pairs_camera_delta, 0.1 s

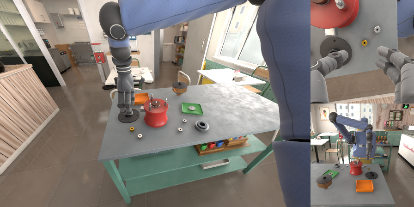R -132 14 541, 0 82 57, -8 57 -82, 62, tips 0 -43 177, 15 41 178, -15 41 178. Camera 1335, 0 -82 -57

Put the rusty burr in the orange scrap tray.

position x=+21 y=-29 z=-5 rotation rx=+0.0 ry=-1.7 rz=-1.1 grip=+1 thumb thumb_x=+0 thumb_y=+0 thumb_z=+0 index index_x=+0 index_y=+0 index_z=+0 middle middle_x=+0 middle_y=+0 middle_z=+0
